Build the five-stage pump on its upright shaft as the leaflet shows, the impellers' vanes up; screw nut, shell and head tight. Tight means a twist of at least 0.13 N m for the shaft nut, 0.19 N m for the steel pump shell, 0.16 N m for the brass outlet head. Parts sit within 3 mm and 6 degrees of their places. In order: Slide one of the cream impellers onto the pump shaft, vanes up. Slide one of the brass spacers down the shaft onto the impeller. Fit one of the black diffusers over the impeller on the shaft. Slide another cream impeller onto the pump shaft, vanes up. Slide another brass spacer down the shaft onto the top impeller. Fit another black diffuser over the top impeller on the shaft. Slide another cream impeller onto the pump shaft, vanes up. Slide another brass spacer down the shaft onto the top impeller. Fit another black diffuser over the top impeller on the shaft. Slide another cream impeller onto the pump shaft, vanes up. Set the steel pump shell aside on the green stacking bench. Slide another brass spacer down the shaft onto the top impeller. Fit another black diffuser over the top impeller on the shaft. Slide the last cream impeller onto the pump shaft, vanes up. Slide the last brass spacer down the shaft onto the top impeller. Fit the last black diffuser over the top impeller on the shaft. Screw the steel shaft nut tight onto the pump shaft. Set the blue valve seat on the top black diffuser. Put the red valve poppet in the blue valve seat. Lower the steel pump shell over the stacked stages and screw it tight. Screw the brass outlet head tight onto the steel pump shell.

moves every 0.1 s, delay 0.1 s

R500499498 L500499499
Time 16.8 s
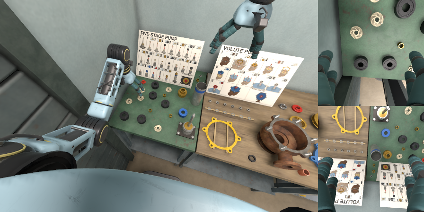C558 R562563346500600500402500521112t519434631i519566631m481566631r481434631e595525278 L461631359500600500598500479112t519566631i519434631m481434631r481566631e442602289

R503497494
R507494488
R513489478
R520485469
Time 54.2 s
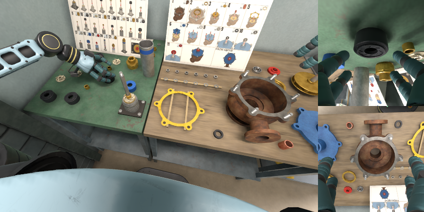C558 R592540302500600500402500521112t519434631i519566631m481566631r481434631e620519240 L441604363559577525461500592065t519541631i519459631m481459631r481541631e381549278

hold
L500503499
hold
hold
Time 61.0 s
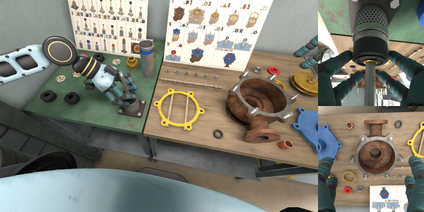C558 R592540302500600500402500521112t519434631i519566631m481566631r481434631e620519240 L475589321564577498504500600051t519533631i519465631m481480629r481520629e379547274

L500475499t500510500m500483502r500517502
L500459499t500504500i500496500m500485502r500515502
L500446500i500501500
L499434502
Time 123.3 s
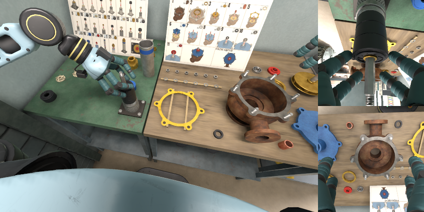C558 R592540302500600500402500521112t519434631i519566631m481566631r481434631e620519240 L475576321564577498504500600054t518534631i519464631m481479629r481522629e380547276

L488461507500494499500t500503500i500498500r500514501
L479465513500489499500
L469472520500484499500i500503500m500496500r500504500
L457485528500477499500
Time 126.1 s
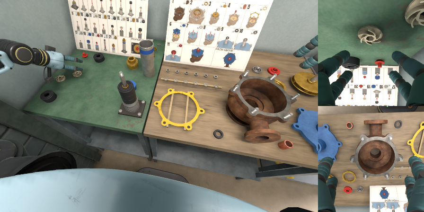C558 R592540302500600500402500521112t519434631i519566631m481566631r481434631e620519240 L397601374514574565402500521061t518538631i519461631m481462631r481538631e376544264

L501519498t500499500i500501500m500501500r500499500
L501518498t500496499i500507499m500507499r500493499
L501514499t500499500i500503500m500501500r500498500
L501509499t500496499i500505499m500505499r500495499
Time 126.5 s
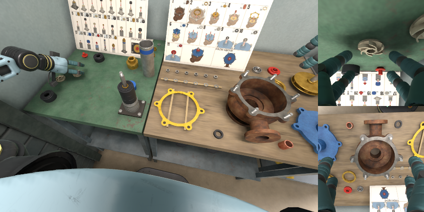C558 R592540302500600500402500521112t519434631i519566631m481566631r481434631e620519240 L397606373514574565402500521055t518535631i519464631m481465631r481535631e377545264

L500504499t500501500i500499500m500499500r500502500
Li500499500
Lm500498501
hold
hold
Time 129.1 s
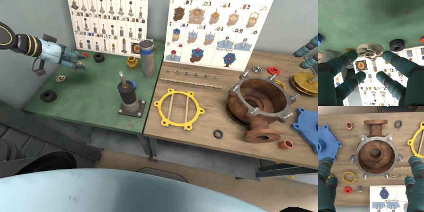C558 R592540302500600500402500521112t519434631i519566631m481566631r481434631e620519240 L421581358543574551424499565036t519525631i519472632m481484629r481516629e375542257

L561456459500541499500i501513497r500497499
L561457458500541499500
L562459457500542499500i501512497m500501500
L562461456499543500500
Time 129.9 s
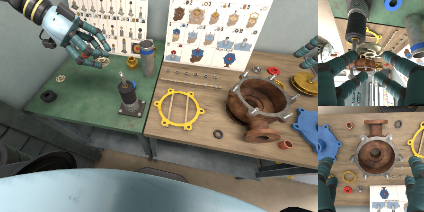C558 R592540302500600500402500521112t519434631i519566631m481566631r481434631e620519240 L462556330566575495508500600036t519525631i519472631m481488628r481513628e380545276

L538492472500527499500
L526501480499518499500
L514504488499510499500i501512497
Lt500495499i501509498m500497501r500503501
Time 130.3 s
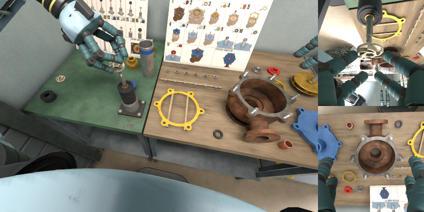C558 R592540302500600500402500521112t519434631i519566631m481566631r481434631e620519240 L473553321562575477535500594036t519525631i519472631m481488628r481513628e387546289

Lt500496500i501507499m500495502r500505502
Li501507498m500495501
Li502507498
Li502507498
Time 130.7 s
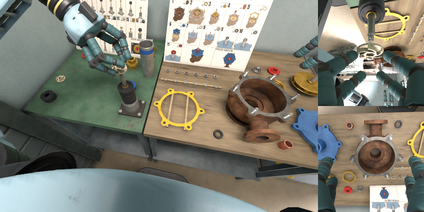C558 R592540302500600500402500521112t519434631i519566631m481566631r481434631e620519240 L475554320562574474539500592037t519525631i519472631m481484630r481517630e388547290

L499500500i502507499
L499502500501501500500i502507499
L499506500501502500500i502507499
L499509500i502507499
L500511499i502507499
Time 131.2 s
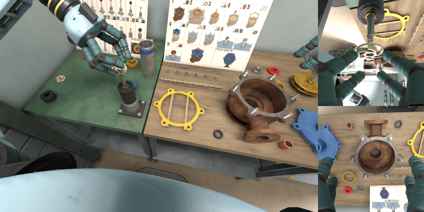C558 R592540302500600500402500521112t519434631i519566631m481566631r481434631e620519240 L474554320562574474540500592037t519525632i519472631m481483630r481518630e388547290

L500512499i502507499e497499498
L500514499i502507499
L500516499i502507499
L499520499i502507499
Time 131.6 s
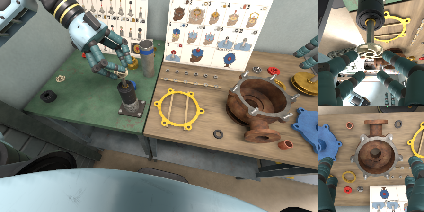C558 R592540302500600500402500521112t519434631i519566631m481566631r481434631e620519240 L474558320561574473540500592037t519525632i519472631m481483630r481518630e387547289

L499524499i502507499
L500526499i502508499
L500525499i502508499
L500520499i502508499
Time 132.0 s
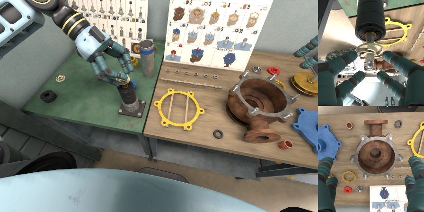C558 R592540302500600500402500521112t519434631i519566631m481566631r481434631e620519240 L474566320562574473540500592037t519525632i519472631m481482630r481518630e386548287

L500513499i503508498
L500507499i503507498
Li503507498
Li503507499
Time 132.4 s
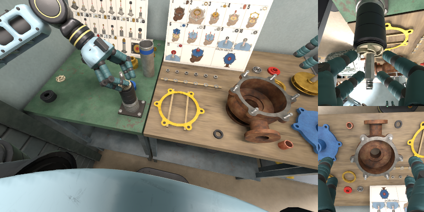C558 R592540302500600500402500521112t519434631i519566631m481566631r481434631e620519240 L474572320561574473540500591037t519525632i519472631m481482630r481518630e385549285

Li503507499
Li502507499
Li503508499
Lt500497499i502506499
Lt500499500i501502500
L500499499t500501500i500499500m500499500r500501500
L500498499t500503500i500497500m500497500r500503500
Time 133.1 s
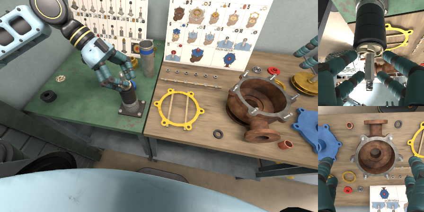C558 R592540302500600500402500521112t519434631i519566631m481566631r481434631e620519240 L474572320561574473540500592038t519525632i519471632m481482630r481518630e385549285

L500497499t500505500i500495500m500494500r500506500
L500490499t500515500i500485500m500481501r500519501
L500481499i500487500m500480502r500520501
L500469500500500501500i500493499m500483501
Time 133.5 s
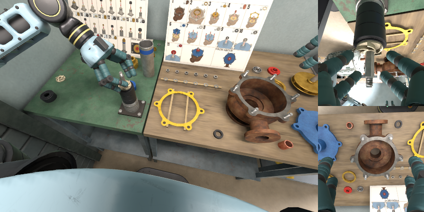C558 R592540302500600500402500521112t519434631i519566631m481566631r481434631e620519240 L474570320561574473540500592055t519535632i519463632m481473630r481528631e385549286

L501460502t500504499r500510500
L503458508501500504500
Re500500500 L505461517503500507500m500498500e523487529
L509471529505500511500
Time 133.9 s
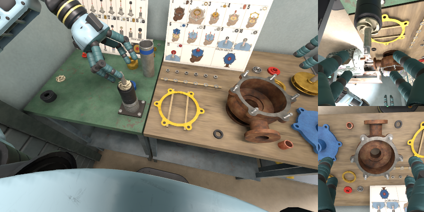C558 R592540302500600500402500521112t519434631i519566631m481566631r481434631e620519240 L475558322559576474540500592066t519541631i519459631m481460631r481540631e388548290

L511481539507499515500m500499500
L514493548508499518500
L515502553509499521500
L516510556510499522500e553481532
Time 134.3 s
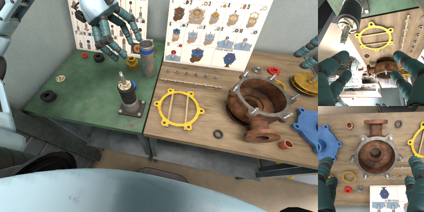C558 R592540302500600500402500521112t519434631i519566631m481566631r481434631e620519240 L477552333548585479540501592066t519541631i519459631m481460631r481541631e400543302

L516516557511498522500e552481526
L516522557511498522500e554483522
L515526557511498522500
L513527552510499521500
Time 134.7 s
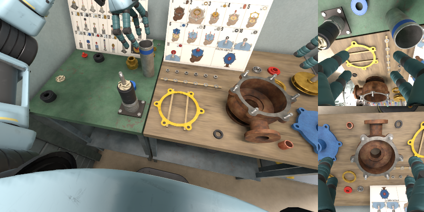C558 R592540302500600500402500521112t519434631i519566631m481566631r481434631e620519240 L483557355523597489539501592066t519541631i519459631m481459631r481541631e418536312

L511526545510499518500
L508523534508500514500
L505520523506500510500
L502513513504500506500
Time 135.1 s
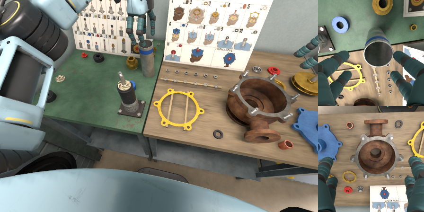C558 R592540302500600500402500521112t519434631i519566631m481566631r481434631e619519239 L486565369505600496538501593066t519541631i519459631m481459631r481541631e435534316

hold
hold
L499501500
hold
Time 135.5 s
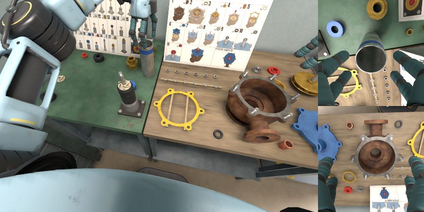C558 R592540302500600500402500521112t519434631i519566631m481566631r481434631e620519240 L487568372500600499538501593066t519541631i519459631m481459631r481541631e439534317

hold
L499505499
L499511499501500500500
L499518499
L499523499
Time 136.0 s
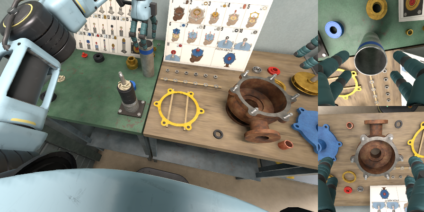C558 R592540302500600500402500521112t519434631i519566631m481566631r481434631e620519240 L487570373500600500538500593066t519541631i519459631m481459631r481541631e438535317

L499526499
L499527499
L499523499
L499517499
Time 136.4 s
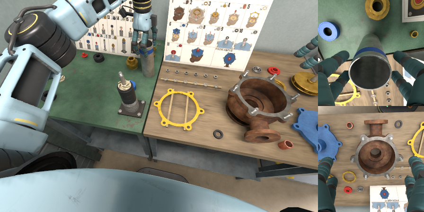C558 R592540302500600500402500521112t519434631i519566631m481566631r481434631e620519240 L487579373499600500538500593066t519541631i519459631m481459631r481541631e436539317

L499510499
hold
hold
hold
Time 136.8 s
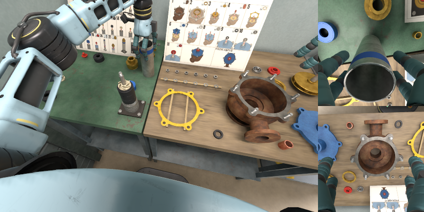C558 R592540302500600500402500521112t519434631i519566631m481566631r481434631e620519240 L487583373500600500538500593066t519541631i519459631m481459631r481541631e435542317

hold
hold
hold
L498499499
Le501496500
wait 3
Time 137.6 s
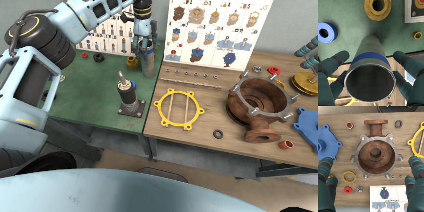C558 R592539302500600500402500521112t519434631i519566631m481566631r481434631e620519240 L487582373500600500538500593066t519541631i519459631m481459631r481541631e435541317

hold
Lt500494500i500507500m500506500r500494500
Lt500488500i500513500m500512500r500488500
Lt500488500m500512500r500488500
Lt500488500i500512500m500512500r500488500
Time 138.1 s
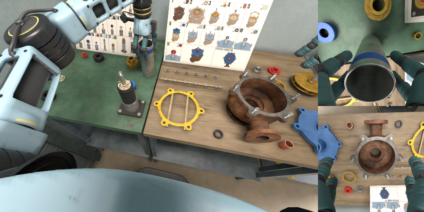C558 R592539302500600500402500521112t519434631i519566631m481566631r481434631e619519240 L487582373500600500538500593051t519534631i519466631m481465631r481535631e435540317

Lt500488500m500499500r500492500
Lt500498500i500505500m500505499r500495499
Lt500493498i500514497m500516497r500486497
L499500498t500489496i500524493m500527493r500478493
Lt500486496i500526492m500527493r500476493
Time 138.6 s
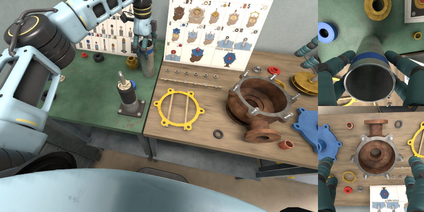C558 R592539302500600500402500521112t519434631i519566631m481566631r481434631e619519240 L487582373500600500538500593043t519528631i519469632m481467631r481531631e435540317

Li500524493
Lm500525493
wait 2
L499491499
L498482499
L494469499500499500500
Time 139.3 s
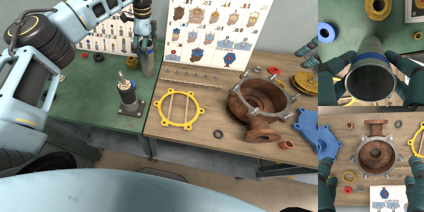C558 R592539302500600500402500521112t519434631i519566631m481566631r481434631e619519239 L486581373500600500538500593040t519528631i519471631m481469631r481530631e435540317

L488461499
L477459499500497500500
L465463500500496500500
L453473501500495500500
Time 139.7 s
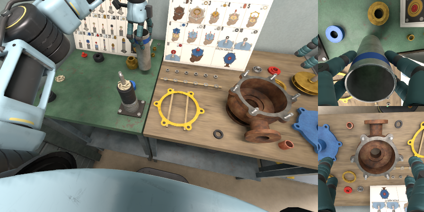C558 R592539302500600500402500521112t519434631i519566631m481566631r481434631e619519239 L483571373500600500537500593040t519528631i519471631m481469631r481530631e434536316

L444484502500494500500
L438496502500494500500e462501490
L436505502500493500500e461504488
L438513502500494500500e463508487
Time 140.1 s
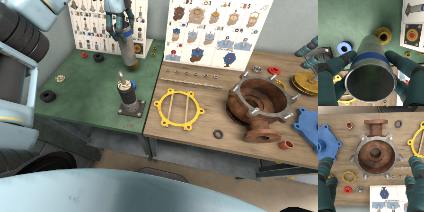C558 R592540302500600500402500521112t519434631i519566631m481566631r481434631e620519239 L464566374500600500530500596040t519528631i519471631m481469631r481530631e424535314

L442520501500494500500e467511488
L450524501500495500500e472512488
L460526501500495501500
L473524500
